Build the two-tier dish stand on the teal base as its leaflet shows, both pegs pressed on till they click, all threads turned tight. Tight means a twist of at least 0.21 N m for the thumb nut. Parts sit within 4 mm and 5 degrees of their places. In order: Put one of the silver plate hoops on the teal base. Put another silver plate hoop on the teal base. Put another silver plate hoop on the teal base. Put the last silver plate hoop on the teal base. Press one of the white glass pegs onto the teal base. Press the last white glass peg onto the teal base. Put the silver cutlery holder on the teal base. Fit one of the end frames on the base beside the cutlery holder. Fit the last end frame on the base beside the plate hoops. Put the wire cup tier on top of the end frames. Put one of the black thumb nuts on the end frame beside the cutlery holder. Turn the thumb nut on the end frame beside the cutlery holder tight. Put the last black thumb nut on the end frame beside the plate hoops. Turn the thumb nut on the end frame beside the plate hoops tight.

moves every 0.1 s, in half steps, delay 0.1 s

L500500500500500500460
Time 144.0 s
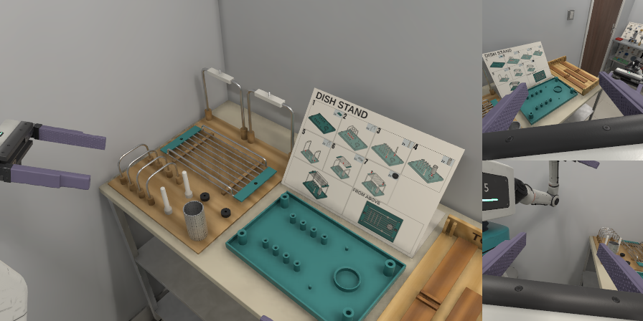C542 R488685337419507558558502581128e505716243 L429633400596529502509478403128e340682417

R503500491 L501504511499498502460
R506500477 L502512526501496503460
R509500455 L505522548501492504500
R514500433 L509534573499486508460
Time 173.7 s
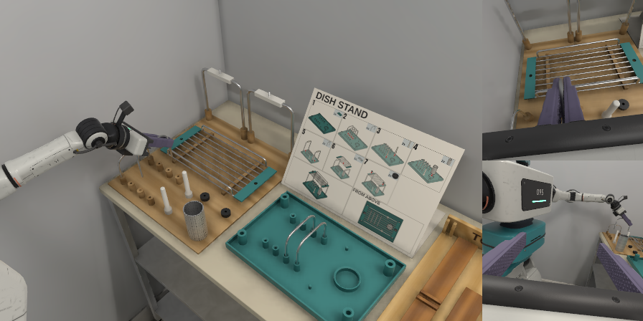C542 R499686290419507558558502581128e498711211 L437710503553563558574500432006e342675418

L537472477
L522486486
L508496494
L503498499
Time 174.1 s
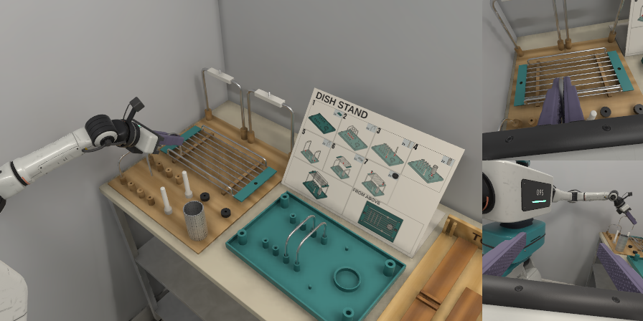C542 R499685290419507558558502581128e498711211 L444705499553563557574500432006e346675420

hold
hold
L513498492
L529494482
L548488470
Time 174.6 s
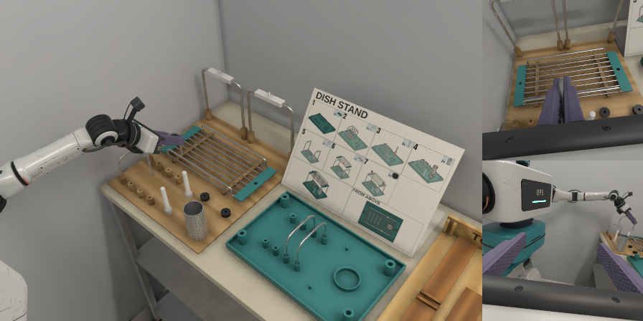C542 R499685290419507558558502581128e498711211 L445704498553562557573500432006e347675420

L567486457
L581486449
L586486447
L588488445500502500500
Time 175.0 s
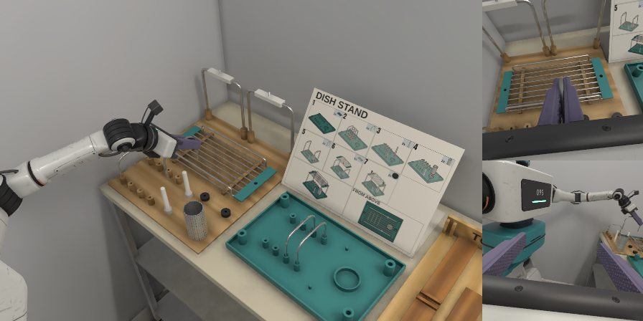C542 R499685290419507558558502581128e498711211 L459702489553563557574500432006e356676423

L588492445
L588496445500502500500
L588498445e574496500
L588500445
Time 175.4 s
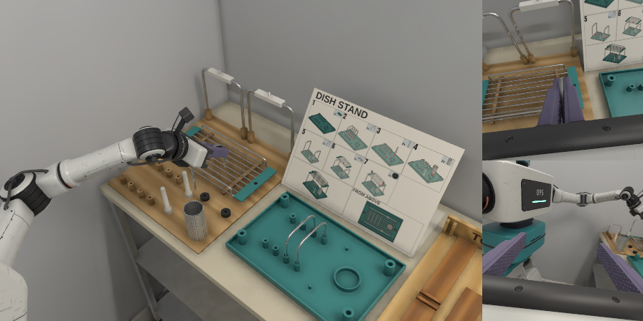C542 R499685290419507558558502581128e498711211 L479700477553563557573500431006e372678425

L586504445500502500500
L586514445
L586522447
L583532448
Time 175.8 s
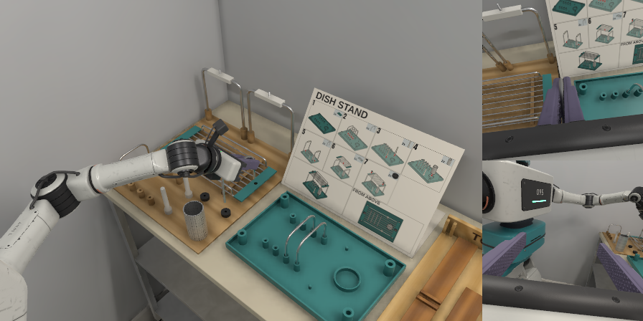C542 R499685290419507558558502581128e498711211 L499701465554563556572500431006e390677423

L581540449
L576548450501502498500
L570550454
L557550462
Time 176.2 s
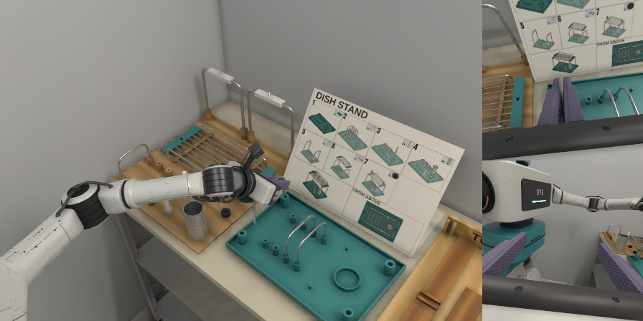C542 R499685290419507558558502581128e498711211 L517710454554563556572500431006e407681417

L543546472
L524536485
L511528493
L503516499
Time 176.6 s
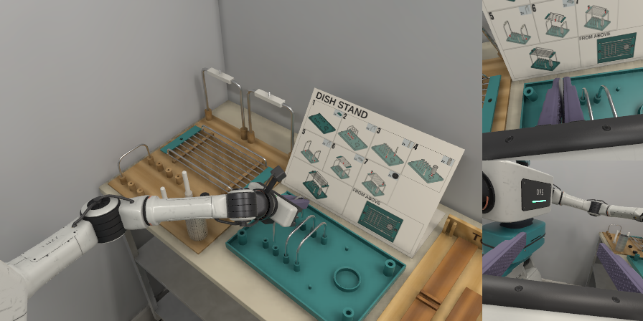C542 R499685290419507558558502581128e498711211 L527720448554562556572500430006e416685411

L500504500
hold
hold
hold
L500504500499500502500
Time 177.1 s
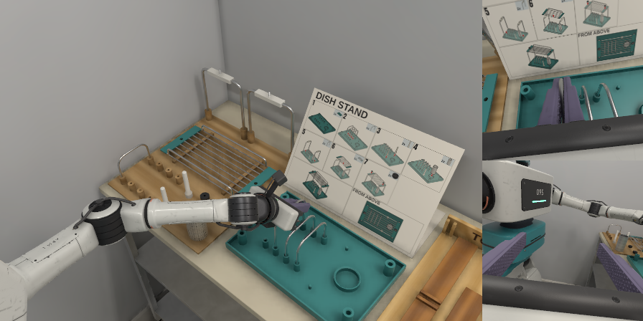C542 R499685290419507558558502581128e498711211 L528722448555562556572500430006e416686411

L500508500
L501512498
L498512499
L498512499
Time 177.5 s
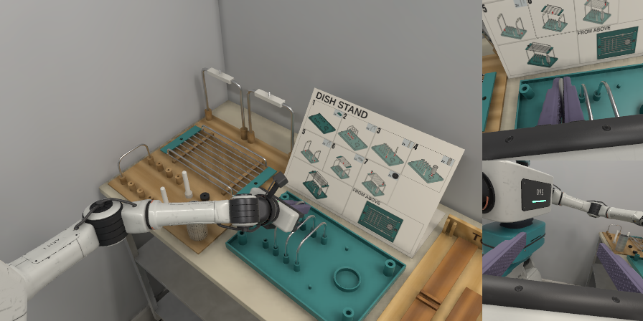C542 R499685290419507558558502581128e498711211 L528724448554563556572500430006e416686410

L500510500
L500512500
L500510500
L500510500
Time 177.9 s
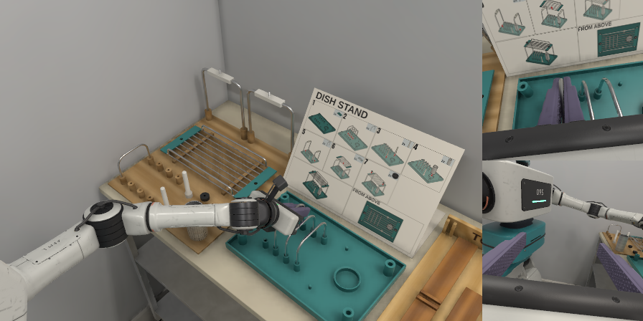C542 R499685290419507558558502581128e498711211 L528727448554563556572500430006e416688410

L500512500
L500512500
L500510500
L500510500500500500512
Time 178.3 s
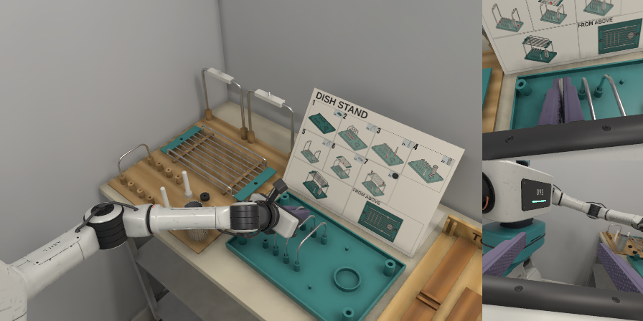C542 R499685290419507558558502581128e498711211 L528729448554563556572500430006e416689410

L500508500
hold
hold
hold
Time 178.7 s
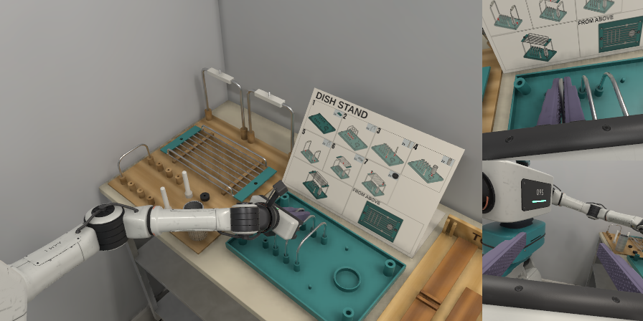C542 R499685290419507558558502581128e498711211 L528730448554563556572500430017e416689410

hold
hold
hold
hold
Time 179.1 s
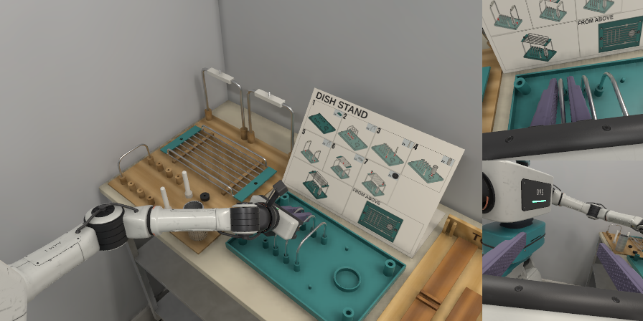C542 R499685290419507558558502581128e498711211 L528730448554563556572500430018e416689410

hold
L497484497
L494466494
L489444490e494470513
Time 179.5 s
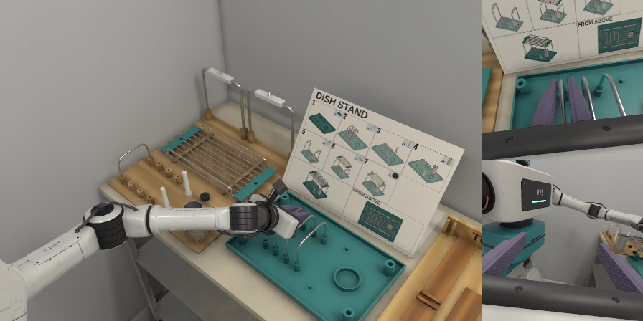C542 R499685290419507558558502581128e498711211 L527728447554563556572500430018e416689410

L484430490500500500511
L468428500
L449438514501500503500
L428454531
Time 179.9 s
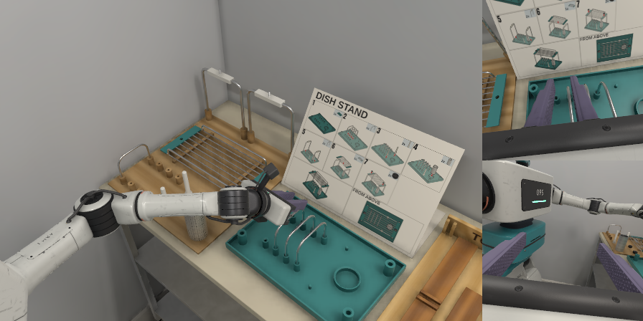C542 R499685290419507558558502581128e498711211 L521713447554563556572500430029e412683414

L416468543501498504500
L409476550501498504500
L407478549503500505500
L407482551504500506500
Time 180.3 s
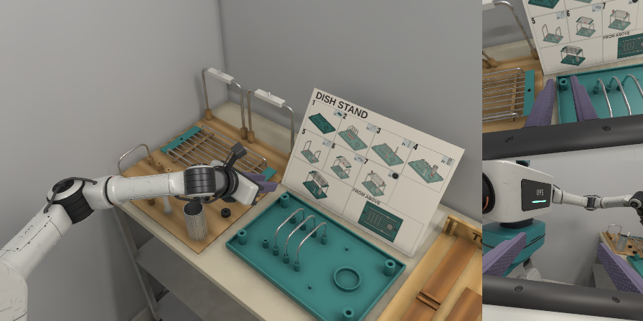C542 R499685290419507558558502581128e498711211 L502706456552563557572503431029e396679421

L407486551502498507500
L407492549502498507500
L407494549504498508500
L405496550504498508500
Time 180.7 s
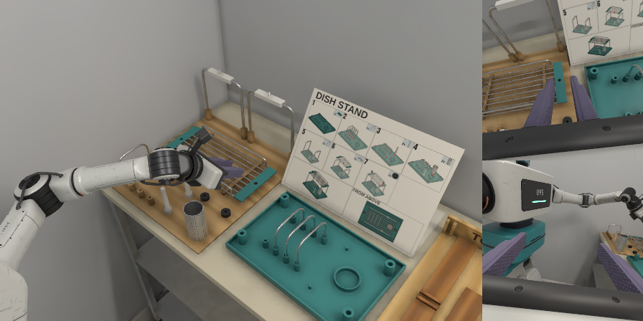C542 R499685290419507558558502581128e498711211 L482703466549564559572508431029e378678425

L405498550504498508500e423488497
L407498551506498508500e422486493
L407500551506498508500
L405504550504498508500
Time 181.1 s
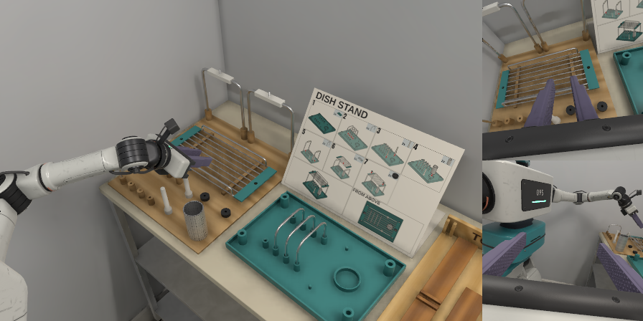C542 R499686290419507558558502581128e498711211 L460702478544564563572515433029e360676424

L405506550504498508500
L405510550504498508500
L407514551504498506500
L407518549503498505500
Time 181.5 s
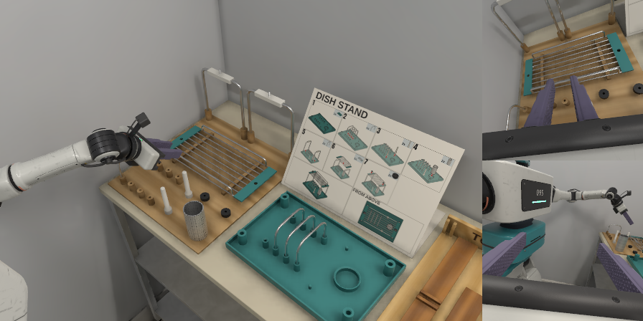C542 R499685290419507558558502581128e498711211 L439704488540564565572521434029e344674419

L407522549503498505500
L410528548503498505500
L411530546503498505500
L418530544503500503500
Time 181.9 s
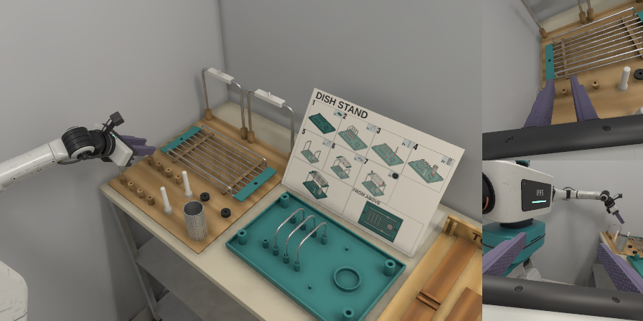C542 R499685290419507558558502581128e498711211 L419709499537565567572525436029e332672413

L428530539501500503500
L446524528
L467514516
L485506508
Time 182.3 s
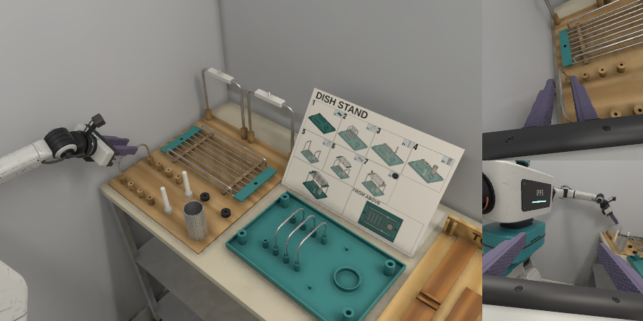C542 R499685290419507558558502581128e498711211 L404715506536565567572527436029e326670409

L495502503
L500502500502500501500
hold
hold
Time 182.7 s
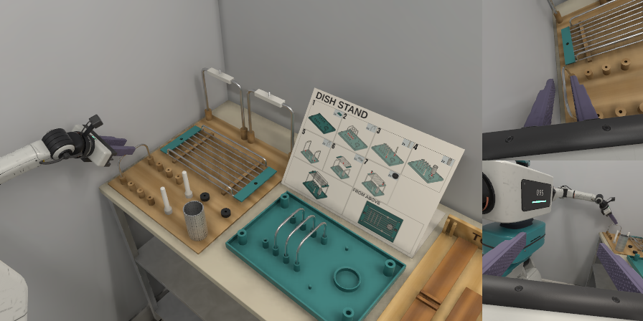C542 R499685290419507558558502581128e498711211 L403716507536564568572528436029e325670408

hold
hold
L504508508
L508518515499502502500
L510528520
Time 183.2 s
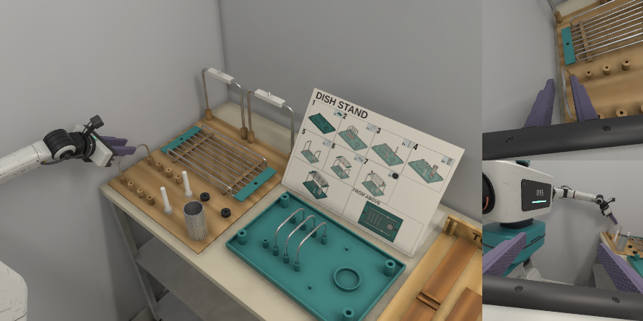C542 R499685290419507558558502581128e498711211 L404717508536564568572528436029e326670409

L511530525
L510526520
L508520513
L504512508
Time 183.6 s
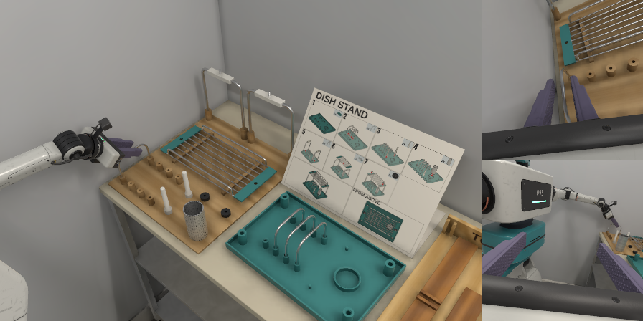C542 R499685290419507558558502581128e498711211 L406723513536565567571528435029e330672412

L503506505
hold
L500500500
L500500500500500500471
hold
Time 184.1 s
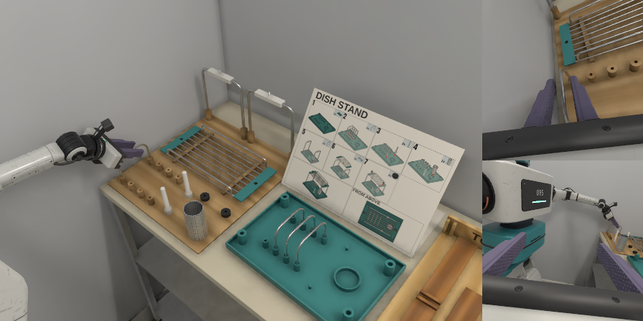C542 R499685290419507558558502581128e498711211 L406724514536565567571528435029e332673413

L500500500
hold
hold
hold
hold
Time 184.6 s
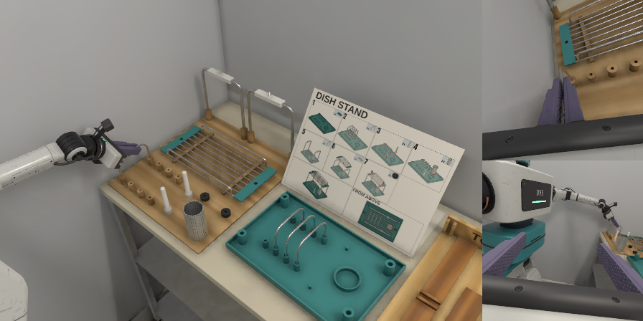C542 R499685290419507558558502581128e498711211 L406724514536565567571528435005e332673413

hold
L500498500
L500484500
L500470500
L501460498
L503454497
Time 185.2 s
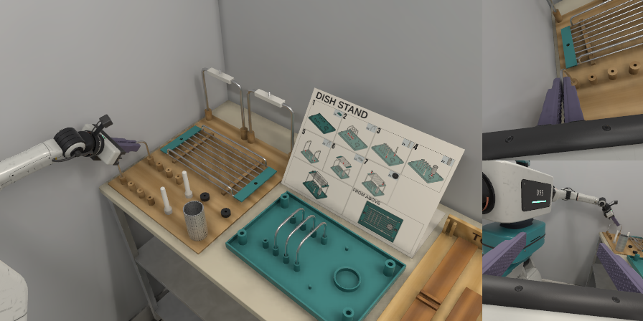C542 R499685290419507558558502581128e498711211 L406720514536565567571528435005e331672413

L518454489
L537456479
L556454466
L567450459
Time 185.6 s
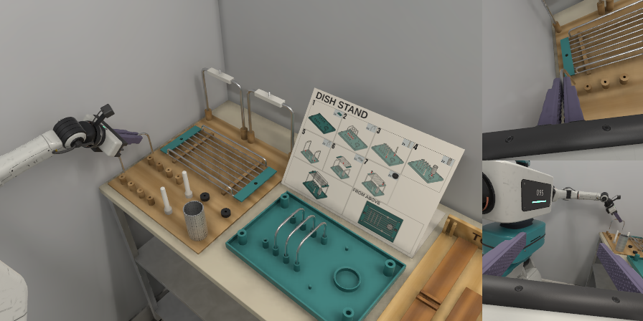C542 R499685290419507558558502581128e498711211 L412710510536565567571528435005e332672413

L569450458
L562456462501502498500
L546468471
L529478482e518496510
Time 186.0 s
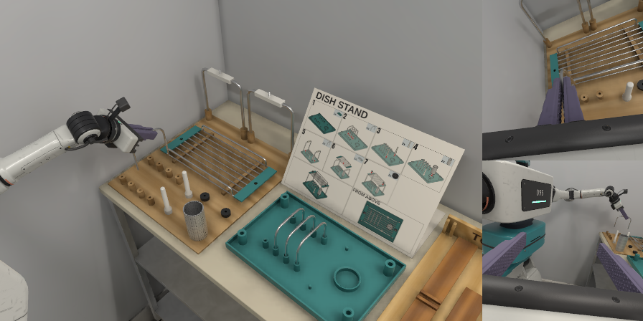C542 R499685290419507558558502581128e498711211 L426699501537564567571528435005e339673417

L515490492e508494507
hold
hold
hold
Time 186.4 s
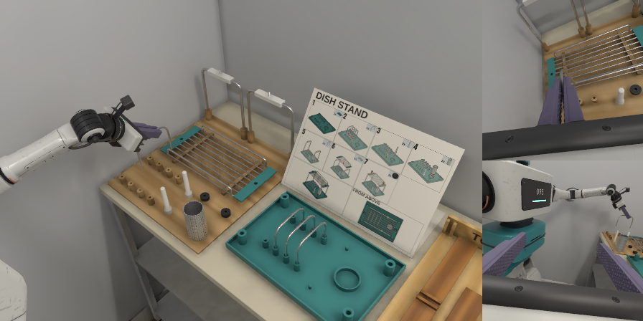C542 R499685290419507558558502581128e498711211 L429698500537564567571528435005e341673418

L513498492
L530496481
L551494467
L567492457
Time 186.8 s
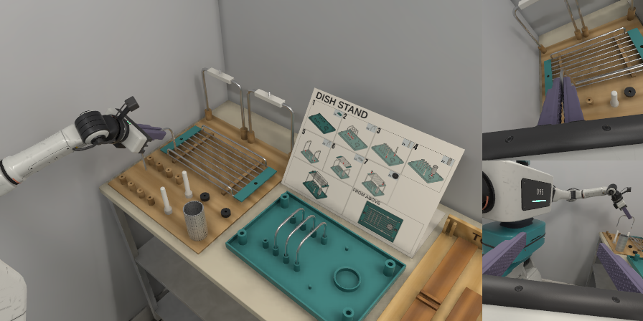C542 R499685290419507558558502581128e498711211 L434697497537564567571528435005e343673419

L580492451e557500519
L586494447e563498519
L586496445500502500500e571502516
L588500445e570502513
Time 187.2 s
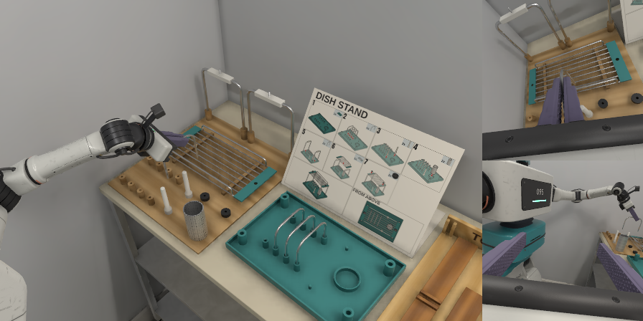C542 R499686290419507558558502581128e498711211 L452696486537564567570528435005e355673423

L588502445
L588502445500502500500
L589506443
L586508445
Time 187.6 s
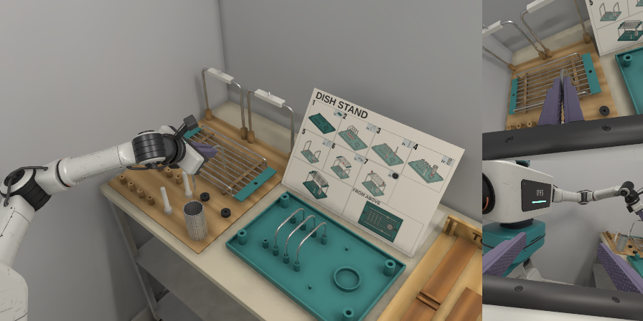C542 R499685290419507558558502581128e498711211 L471696474538564567570528434005e372674425

L586512445
L586518445
L586526447500502500500
L583532448
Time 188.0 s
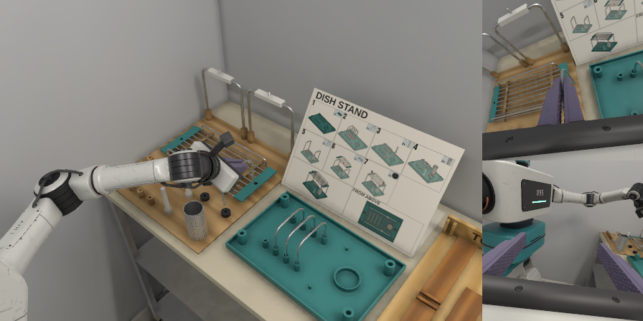C542 R499685290419507558558502581128e498711211 L491700462538565566569528434005e391675423

L581538449
L576540450501502498500
L565540459
L548538470
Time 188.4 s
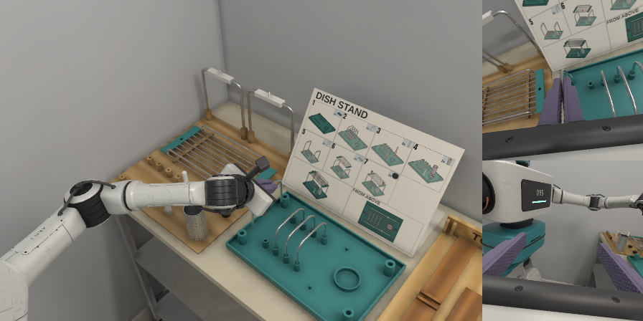C542 R499685290419507558558502581128e498711211 L509708451538564566569528433005e408678417

L527532482
L511526491
L503516497
hold
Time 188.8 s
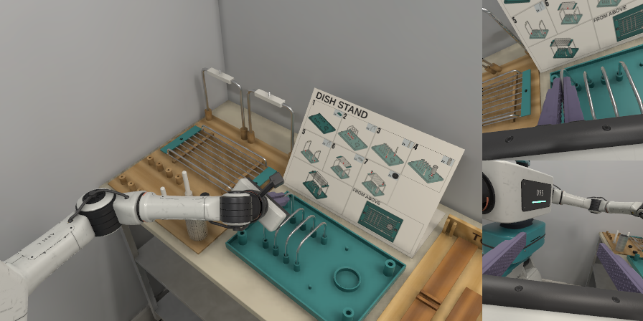C542 R499685290419507558558502581128e498711211 L514715448539564566569528433005e414681413

hold
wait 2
L499502502
L501506503
L502510501
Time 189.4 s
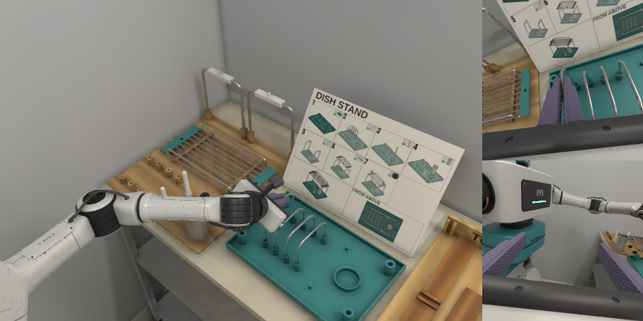C542 R499685290419507558558502581128e498711211 L514716448539564566569528433005e414681413

L501510498
L500510500
L499512502
L500512500
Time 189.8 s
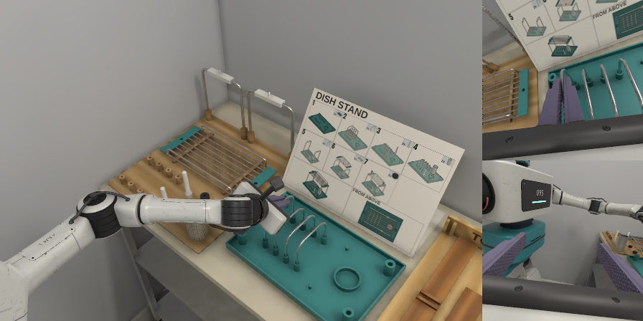C542 R499685290419507558558502581128e498711211 L514718448539564566569528433005e414682413

L500512500
L500512500
L500512500
L500510500
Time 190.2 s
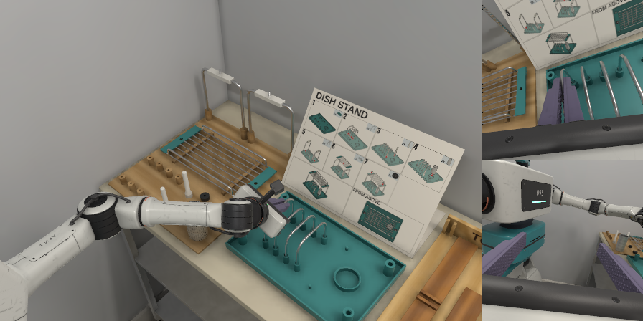C542 R499685290419507558558502581128e498711211 L514721448539564566569528433005e414683413

L500510500
L500512500500500500512
hold
hold
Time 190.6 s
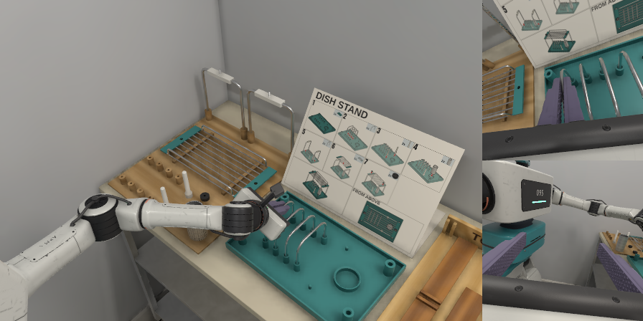C542 R499685290419507558558502581128e498711211 L514723448539564566569527433005e413685412

hold
L500500500
hold
hold
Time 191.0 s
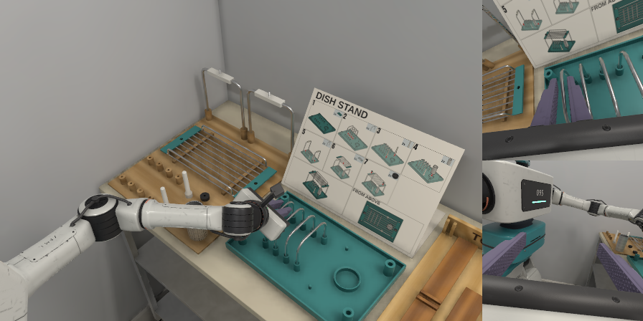C542 R499685290419507558558502581128e498711211 L514723448539564566569527433017e413685412

hold
hold
hold
L498498499
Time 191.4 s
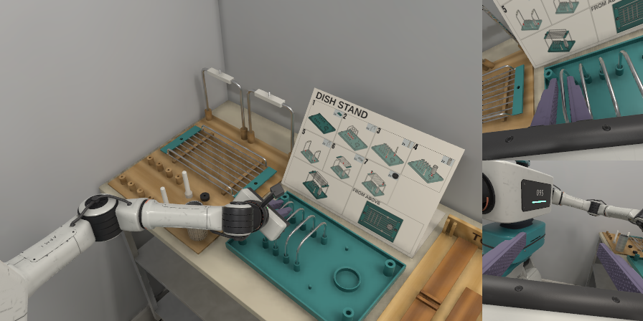C542 R499685290419507558558502581128e498711211 L514723448539564566569528433017e413685412

L494488492
L489474482
L479458470
L467446466500498500517
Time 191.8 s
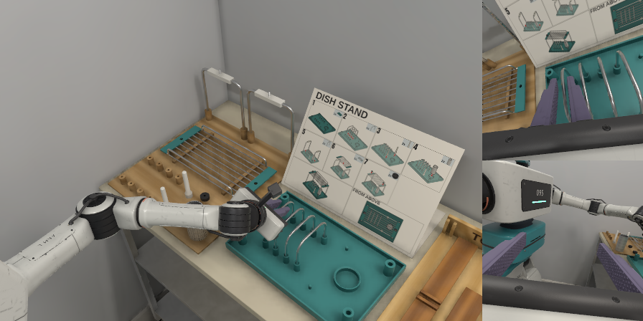C542 R499685290419507558558502581128e498711211 L512719445539564566569528433017e413684413

L444450485499496497500
L421462509497494495500e433484534
L406474527496490494500e416488537
L402482534496488492500
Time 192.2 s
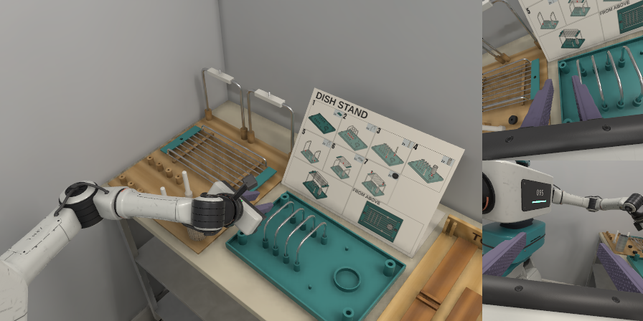C542 R499685290419507558558502581128e498711211 L498709443539564567572525435034e403680418

L399488536494486492500
L399494537492484491500
L399498537493482489500
L399502537494482487500
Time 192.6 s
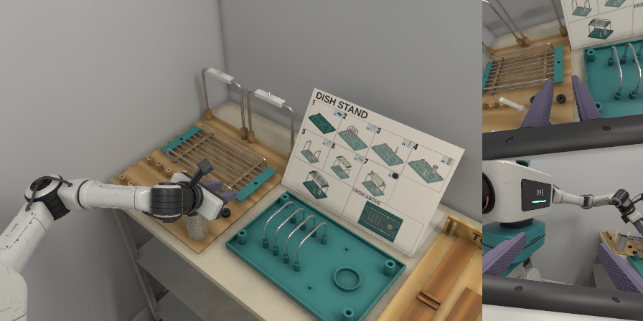C542 R499685290419507558558502581128e498711211 L476707451537563568580517442034e383680424

L399508536493484489500
L401514536495484490500
L401522536495484490500
L404526535494486492500
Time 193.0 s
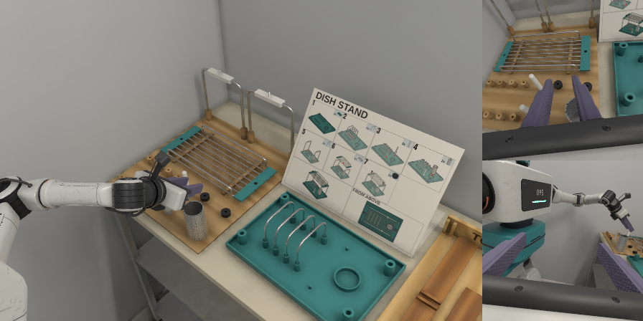C542 R499685290419507558558502581128e498711211 L454709458534563570587507452034e361679424

L413528532496490494500
L425528527497492495500
L445524519497494497500
L465518511
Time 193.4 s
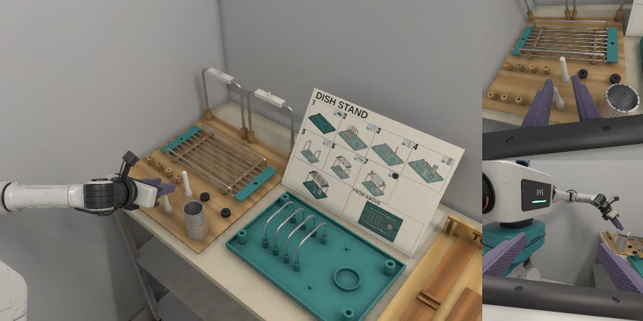C542 R499685290419507558558502581128e498711211 L435715465532563571591501458034e340675418

L484510505
hold
hold
L503512505
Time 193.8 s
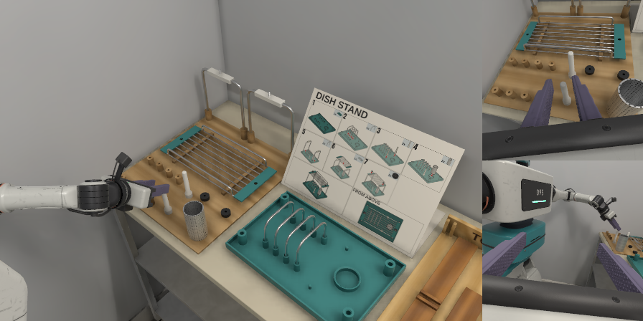C542 R499685290419507558558502581128e498711211 L432717466532564570591500459034e336674415

L502524511
L506538515
L508544515
L508540515
